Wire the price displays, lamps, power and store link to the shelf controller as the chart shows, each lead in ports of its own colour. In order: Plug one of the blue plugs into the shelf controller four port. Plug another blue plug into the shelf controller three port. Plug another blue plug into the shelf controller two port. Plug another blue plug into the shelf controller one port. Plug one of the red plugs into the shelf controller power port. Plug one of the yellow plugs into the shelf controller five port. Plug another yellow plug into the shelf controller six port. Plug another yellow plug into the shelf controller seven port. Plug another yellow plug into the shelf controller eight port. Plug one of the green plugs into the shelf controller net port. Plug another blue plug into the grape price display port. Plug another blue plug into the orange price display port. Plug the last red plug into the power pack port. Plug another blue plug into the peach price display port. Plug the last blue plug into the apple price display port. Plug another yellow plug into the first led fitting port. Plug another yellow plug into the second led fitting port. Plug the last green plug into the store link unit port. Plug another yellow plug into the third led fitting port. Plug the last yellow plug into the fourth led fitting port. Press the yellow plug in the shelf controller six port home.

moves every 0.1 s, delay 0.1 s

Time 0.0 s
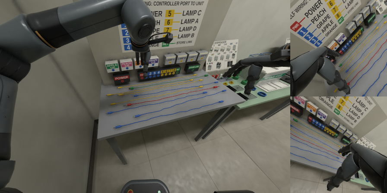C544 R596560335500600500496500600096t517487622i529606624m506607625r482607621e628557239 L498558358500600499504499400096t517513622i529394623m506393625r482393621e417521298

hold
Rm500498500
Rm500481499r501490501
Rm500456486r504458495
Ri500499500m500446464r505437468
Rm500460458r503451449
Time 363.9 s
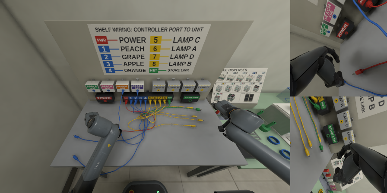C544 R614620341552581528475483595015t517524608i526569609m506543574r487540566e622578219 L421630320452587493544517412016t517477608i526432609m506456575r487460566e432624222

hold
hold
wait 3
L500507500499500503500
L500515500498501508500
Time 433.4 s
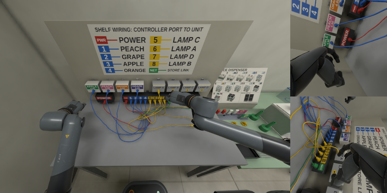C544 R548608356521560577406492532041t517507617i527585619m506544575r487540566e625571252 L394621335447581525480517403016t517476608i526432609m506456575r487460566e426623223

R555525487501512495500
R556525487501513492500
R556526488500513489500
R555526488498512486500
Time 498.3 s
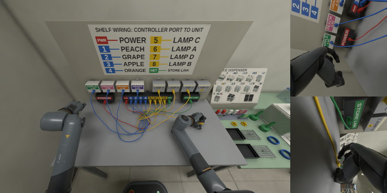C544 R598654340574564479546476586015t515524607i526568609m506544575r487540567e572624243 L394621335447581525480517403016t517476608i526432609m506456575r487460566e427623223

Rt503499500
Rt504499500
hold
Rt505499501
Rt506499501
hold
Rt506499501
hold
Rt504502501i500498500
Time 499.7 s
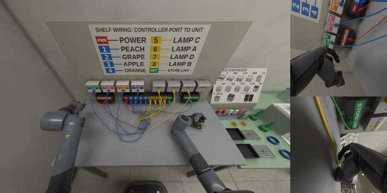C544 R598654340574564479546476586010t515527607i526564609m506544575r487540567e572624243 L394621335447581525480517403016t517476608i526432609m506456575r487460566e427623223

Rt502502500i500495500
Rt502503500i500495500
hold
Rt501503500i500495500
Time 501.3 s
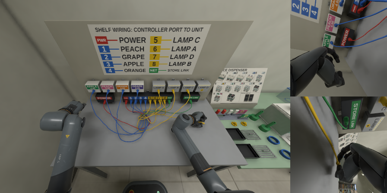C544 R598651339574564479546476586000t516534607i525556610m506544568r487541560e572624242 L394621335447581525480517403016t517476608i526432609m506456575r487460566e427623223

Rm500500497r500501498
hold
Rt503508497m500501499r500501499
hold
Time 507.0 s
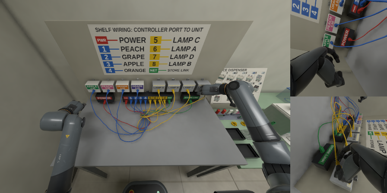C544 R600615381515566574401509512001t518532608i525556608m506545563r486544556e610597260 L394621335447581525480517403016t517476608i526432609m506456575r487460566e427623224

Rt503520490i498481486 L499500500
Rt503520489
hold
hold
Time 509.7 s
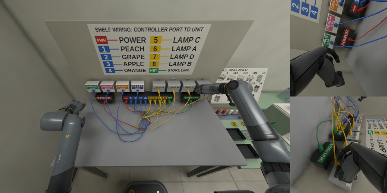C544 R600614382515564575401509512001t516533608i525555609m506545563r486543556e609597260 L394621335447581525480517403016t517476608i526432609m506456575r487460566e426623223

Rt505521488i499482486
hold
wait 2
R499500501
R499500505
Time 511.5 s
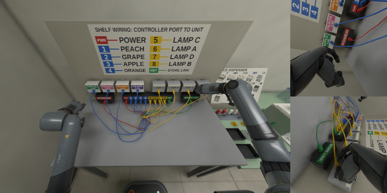C544 R600614383514564575401509511002t516531609i525555609m506545563r486543556e609597261 L394621335447581525480517403016t517476608i526432609m506456575r487460566e426623223

R499495494t500497500i500503500 L501500501
R498490490t501493500i501510500m500499504r500498504
R496483486t501489499i501514500m500500506r500499505
R496477480t501487501i502517500m500500506r500499505
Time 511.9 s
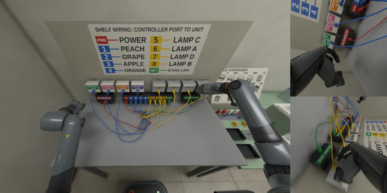C544 R599611379514564575401509511011t516525608i525563609m506544566r487542559e610597259 L394621335447581525480517403016t517476608i526432609m506456575r487460566e426623223

R497473473t500488503i501514503m500500506r500499505
R502473464t500494502m500500505r500499504e507499474
R510474458m500500504r500499504e505500469
R520480455e504500466
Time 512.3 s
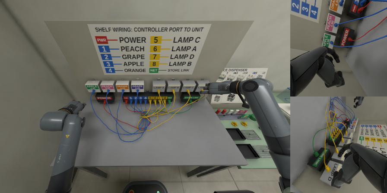C544 R600599366514564575401509511032t517513611i527579612m506544573r487541565e613596250 L394621335447581525480517403016t517476608i526432609m506456575r487460566e427623223

R527487456
R524493467
R516496479
R508499490
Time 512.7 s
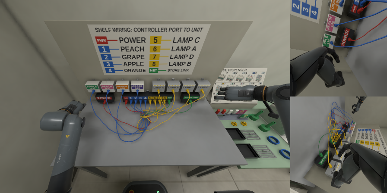C544 R609594350514564576401509511032t517513610i527579612m506544575r487541566e614596236 L394621335447581525480517403016t517476608i526432609m506456575r487460566e426623224

R502500498
hold
hold
hold
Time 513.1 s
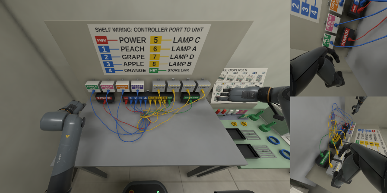C544 R611593348514564575401509511032t517513610i527579612m506544575r487541567e614596234 L394621335447581525480517403016t517476608i526432609m506456575r487460566e427623223

R491499502501502500500t501505497i500495497
R480499504502505500500t500511497i499490497
R467499508503509501500t500502500i500498500
R455498511504512502500t501510498i500491497m500500498r500500498
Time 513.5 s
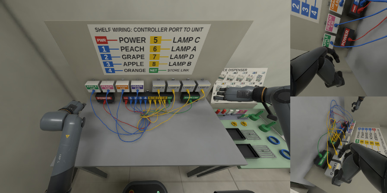C544 R605593349518563575402508517022t517520608i526573609m506544575r487541567e613597234 L394621335447581525480517403016t517476608i526432609m506456575r487460566e426623223

R448497512504513502500t500502499i499496499m500500501r500499500
R447497512505513502500t500502499m500500501r500500501e488514512
R447497512505512502500t499500500e484518519
R447496512505512502500t500504499i499494498m500500499r500500499e480519525
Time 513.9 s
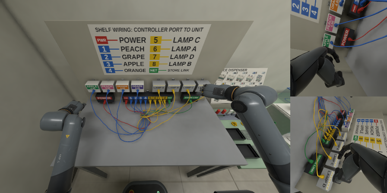C544 R583592354531559574407504536017t517523607i526568608m506544575r487540567e610602236 L394621335447581525480517403016t517476608i526432609m506456575r487460566e427623223

R448496512506513501500t500500501i500500501m500499500r500499500e475520530
R448496513506513501500t500499500i500502501m500499500r500500501e470520534
R448497513505513502500r500500501e466518537
R449497513505513502500m500501500e463515538
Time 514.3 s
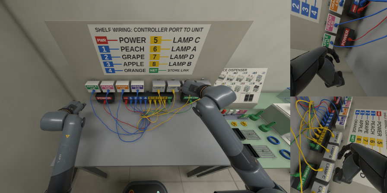C544 R563591359543555572414499552015t517524608i526567609m506543575r487540567e599611249 L394621335447581525480517403016t517476608i526432609m506456575r487460566e426623223

R450497513505512501500
R453497514505511501500
R462499517504509501500
R472501520503507501500
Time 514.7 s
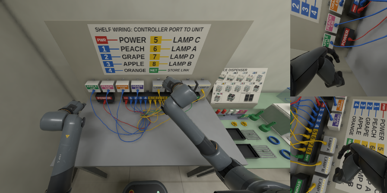C544 R541589364554552566426493567016t517524607i526569609m506544575r487540567e582615265 L394621335447581525480517403016t517476608i526432609m506456575r487460566e427623223

R484503524502504501500
R493504526
R499504521500500500500
R501503513
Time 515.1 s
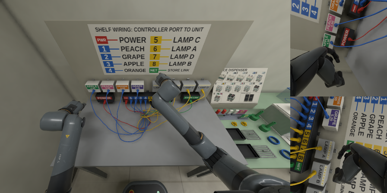C544 R532590374559550564431490572016t517524607i526569609m506544575r487540567e573614275 L394621335447581525480517403016t517476608i526432609m506456575r487460566e427623223

R500501506
hold
hold
R501500500
hold
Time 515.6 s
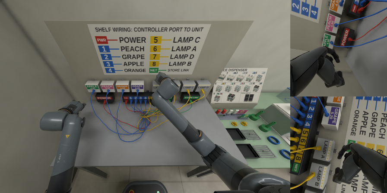C544 R532591378559550564431490572016t517524607i526569609m506544575r487540567e572613276 L394621335447581525480517403016t517476608i526432609m506456575r487460566e427623223

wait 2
Li500498502
Lt500506507i501491509
Lt500519514i502478515
Lt500529513i503471511
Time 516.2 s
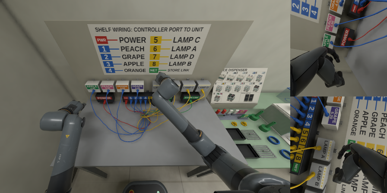C544 R532591378558550564431490572016t517524607i526569609m506544575r487540567e572613276 L394621335447581525480517403019t517478610i526428614m506456575r487460566e427623223

Lt500527506i502477504
hold
Lt500507499i500495499
Lt500504499
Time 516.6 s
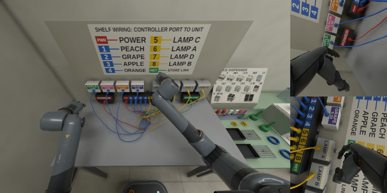C544 R532591378558550564431490572016t517524607i526569609m506544575r487540567e572613276 L394621335447581525480517403064t517507623i529398625m506456575r487460566e426623223

hold
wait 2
L509497499498504501500t500488502i499505501
L519493499495509502500t500482502i499511501
L533489499492515503500t500484501i499511501
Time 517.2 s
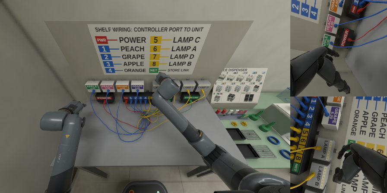C544 R532591378558550564431490572016t517524607i526569609m506544575r487540567e572613276 L395621335447581525479516404070t517512622i529395624m506456575r487460566e426623223

L544485498490521504500t500488500i499512500
R500500500 L550485498489523504500t500489500i499511500
L551486498490523504500t500486500i499511500
L551488500492522503500t500487500i499511500e493497526
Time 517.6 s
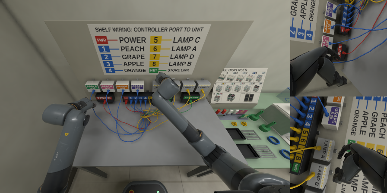C544 R532591378558550564431490572016t517524607i526569609m506544575r487540567e572613276 L414615335451582529451501413039t517490624i527413625m506456575r487460566e418621229

L552492501494521502500t500491500i499511500e499498526
L553496502497520501500t500493500i499512500e502499521
L552499503499519499500t500501500i500506500e504500516
L552503505502518498500t500493498i499510498m500500499r500500499e507501511
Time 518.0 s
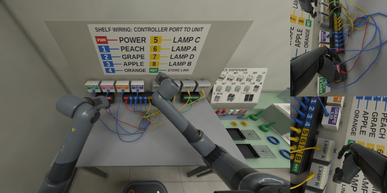C544 R532591378558550564431490572016t517524607i526569609m506544575r487540567e572613276 L437611337458583537426491434019t517477624i526427625m506456575r487460566e416620239

L553506507505517497500t500499500i500503500m500500501r500500501e509502506
L553510508507516495500t500497500i500503500m500500501r500500501e510504500
L553513508509515494500t500492499i499509498m500500499r500500499e511504496
L553515509510514494500t500499500i500501500m500500499r500501500e511504495
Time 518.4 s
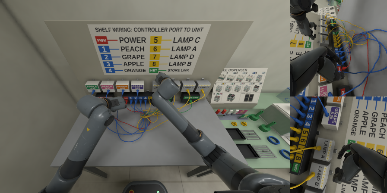C544 R532591378558550564431490572016t517524607i526569609m506544575r487540567e572613276 L461613341472581551411498455013t517474623i525434625m506456575r487460567e420621242

L553515510510514493500t501494499i500506499m500500499r500500499e511504498
L550515510510513493500t500503501i500495501m500500501r500500501e511503501
L546514511509512494500e511502504
L541514513507510496500
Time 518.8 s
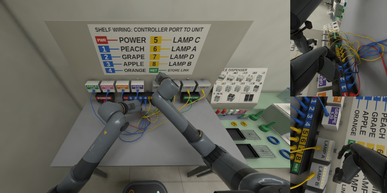C544 R532591378558550564431490572016t517524607i526569609m506544575r487540567e572613276 L485619346491574567404511475005t517469623i525439624m506456574r487460566e425622242

L536513514506508496500
L530513515505505497500
L526512516503503498500
L522511517
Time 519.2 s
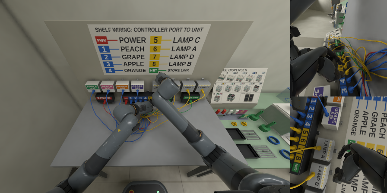C544 R532591378558550564431490572016t517524607i526569609m506544575r487540567e572613276 L501625352503568573402517488011t517473624i525434625m506456575r487460567e430623247

L519511518501501499500e508497518
L517511518e502494521
L515510516e500493521
L511507512e500494517
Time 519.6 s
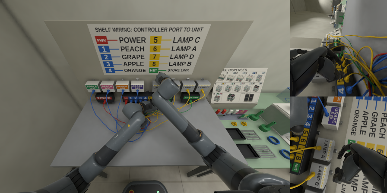C544 R532591378558550564431490572016t517524607i526569609m506544575r487540567e572613276 L511630360505567574402518490011t517473624i525434625m506456575r487460567e433621256

L508505508e499496512
hold
L501501501
L500500500
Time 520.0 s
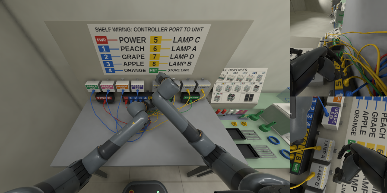C544 R532591378558550564431490572016t517524607i526569609m506544575r487540567e572613276 L514632364505567574402518490011t517473624i525434625m506456575r487460567e433619261

hold
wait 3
L501501503500499499500
L502503507499498499500
L504506511499498498500e504496508
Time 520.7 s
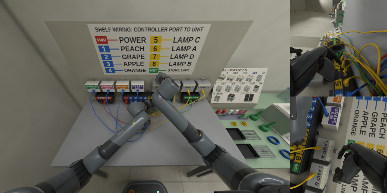C544 R532591378558550564431490572016t517524607i526569609m506544575r487540567e572613276 L515633365505567574402519489011t517473624i525434625m506456575r487460567e434619261

L506508515499497497500e501494513
L505509516499497497500e500493514
L503508514500498498500e500494513
L502507511e500495509
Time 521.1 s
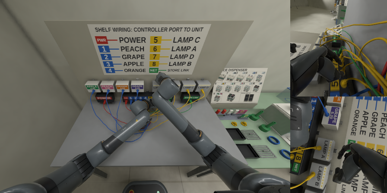C544 R532591378558550564431490572016t517524607i526569609m506544575r487540567e572613276 L517637371504568573404523485011t517473624i525434625m506456575r487460567e435617266

L501507508e502497506
L500505506500500499500e502498503
L500504504e501499502
hold
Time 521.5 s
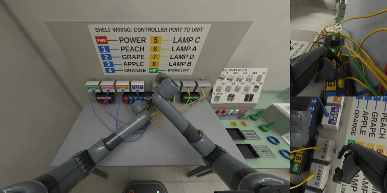C544 R532591378558550564431490572016t517524607i526569609m506544575r487540567e572613276 L517640375505568573404524484011t517473624i525434625m506456575r487460567e436616269

hold
hold
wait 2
L500499500500500502500t500494500i500504500
L500499500500500504500
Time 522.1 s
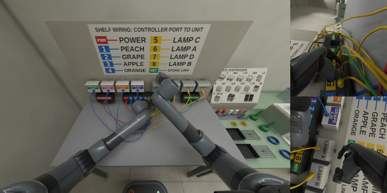C544 R532591378558550564431490572016t517524607i526569609m506544575r487540567e572613276 L517640375505568573404524484011t517473624i525434625m506456575r487460567e436615269

L501499500500500503500t500494500i500504500
Lt500495500i500505500
Lt500495500
Lt500495500i500501500
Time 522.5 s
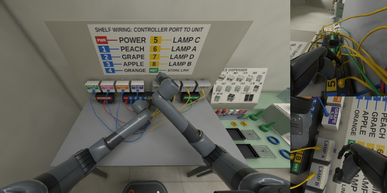C544 R532591378558550564431490572016t517524607i526569609m506544575r487540567e572613276 L517639375502568573403520484001t517465624i525439625m506456575r487460567e436615270

L499500502t501493498i500507498m500500499r500500499
L499500504t502481492i498520491m500500497r500500497
L499500505t504470485i497531483
L499500506t505467483i497533481m500500497r500500497
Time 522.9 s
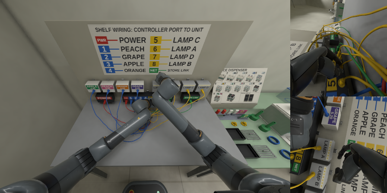C544 R532591378558550564431490572016t517524607i526569609m506544575r487540567e572613277 L517639376502568573403520484000t516463623i525441624m506456573r487460565e436615271

L498500507m500500497r500500497
L499501508m500500497r500500497
Lm500500497r500500497
Lt507479489i498522487m500500497r500500497
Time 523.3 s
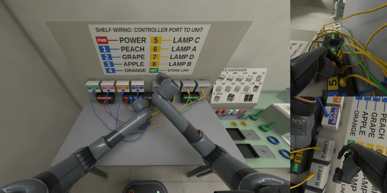C544 R532591378558550564431490571016t517524607i526569609m506544575r487540567e573613277 L517638378503568574403521485000t514453620i524450621m506456570r487460562e436614273

Lt507488494i499514492m500500497
R497500500 L493503502t504513506i501486506m500501506r500500507
R497500501 L493503503499499501500t504510505i501489505
Lt504506503i500495502m500500504r500500505
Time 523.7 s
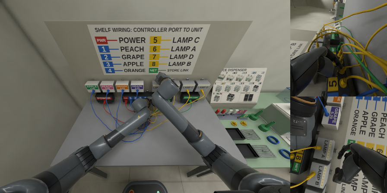C544 R532591378558550564431490571016t517524607i526569609m506544575r487540567e572613277 L517639378503568573403520484000t513451619i524451621m506456571r487460563e436614273

L498504503t504508504i501492503m500500502r500500502
Lt504504502i500498501m500500501
Lt504507502i501495502m500500498r500499498
R500500500 L498502502t504503502i500498501r500500497
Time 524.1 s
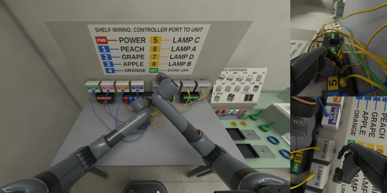C544 R532591378558550564431490572016t517524607i526569609m506544575r487540567e572613277 L517639378502568573403520484000t513451620i524449622m506456574r487460567e436614273

L499501501t504504502r500500497
L499499501m500500499
L499498501t504503502i500499501
L498497501t504507503i500495502m500500503r500500503
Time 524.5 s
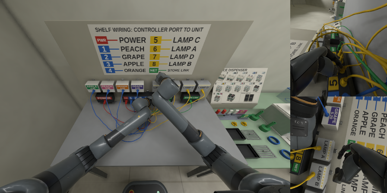C544 R532591378558550564431490572016t517524607i526569609m506544575r487540567e572613276 L517638378502569573403520484000t513451620i524450622m506456572r487460563e436614273

L499497500t504503502i500498501m500500502r500500502
R500500500 L499496500t504505502i500497501m500500499r500499500
L500497500t504502501i500500501
Li500500501
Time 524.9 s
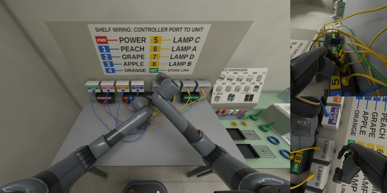C544 R532591378558550564431490572016t517524607i526569609m506544575r487540567e572613276 L517636378501569573403519484000t513452620i524449623m506456573r487459565e436613273

Li500499500r500500499
Lt504501501i500500499
Lt504502501i500499500
L500498499t504509502i501494501m500500501r500501501
Lt502516503i501488503m500500502r500501503
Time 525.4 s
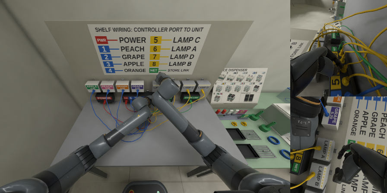C544 R532591378558550564431490572016t517524607i526569609m506544575r487540567e572613276 L517636378502568573403520484000t513452620i524450622m506456572r487459563e436613273

L500498499t502519503i501485503m500500503
L500498498t503514502r500500502
L500498497r500500502
L500499496i500499500
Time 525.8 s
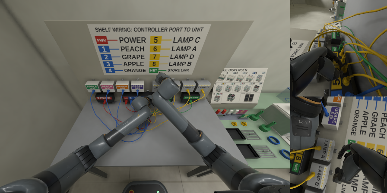C544 R532591378558550564431490572016t517524607i526569609m506544575r487540567e572613276 L517636377501569573403519484007t515469623i525436625m506456574r487460566e436613273

L500500495
L500501494
L501502491r500499500
L501505490r500499499
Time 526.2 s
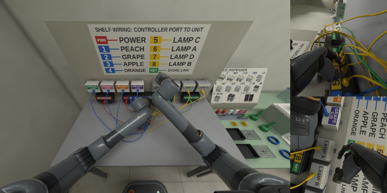C544 R532591378558550564431490572016t517524607i526569609m506544575r487540567e572613276 L517636376502569573403520484010t517472624i525435625m506456575r487460568e435614271

L500507492r500500499
L500507495500501500500
L500506497
L500504499
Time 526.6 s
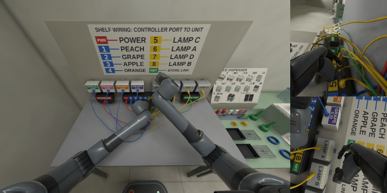C544 R532591378558550564431490572016t517524607i526569609m506544575r487540567e572613276 L517638372502569573403520484010t517472624i525435625m506456575r487460567e435616269

hold
hold
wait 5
L500501500t500495500i500506500
L500501500501499499500
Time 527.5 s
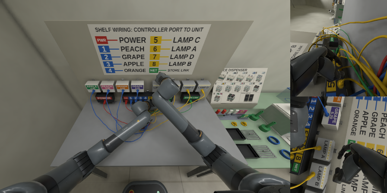C544 R532591378558550564431490572016t517524607i526569609m506544575r487540567e572613276 L517639372502569573403520484010t517472624i525435625m506456575r487460567e435616268

Lt500495500i500506500
Lt500495500i500504500
Lt500499499i500503499
Lt500494498i499508497m500500499r500500499
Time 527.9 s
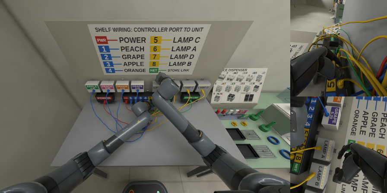C544 R532591378558550564431490572016t517524607i526569609m506544575r487540567e572613276 L517640372502568573404521484000t517466624i524442625m506456575r487460567e435617267

L500500501t500499500i500502500m500500501r500500499
L500500502t500494499i499505499m500500499r500500499
L500500503t501489497i499510496m500500497r500500497
Lt501487496i499513495
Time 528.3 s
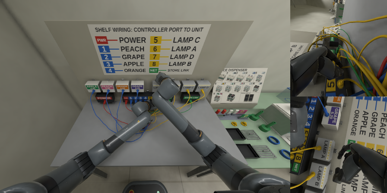C544 R532591378558550564431490572016t517524607i526569609m506544575r487540567e572613276 L517640372502568573403521484000t517463623i524446625m506456575r487460566e436616268

Lt501491497i499509496m500500497r500500497
Lt501493498i499507497m500500497r500500497
Lt501495498i500505498m500500497
Lt501496499i500504499m500500497r500500497
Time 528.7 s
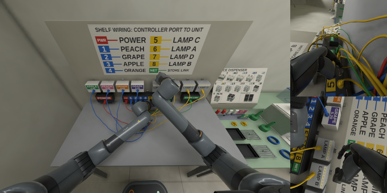C544 R532591378558550564431490572016t517524607i526569609m506544575r487540567e572613276 L517640372502568573403521484000t516462623i524447624m506456571r487460563e436616268

Lt501497499i500503499m500500497r500499498
Lm500500499r500499499
Lt501498500i500502499r500499501
Lm500500502r500500502
L500500502
L500500504
L500500505m500500501r500500501
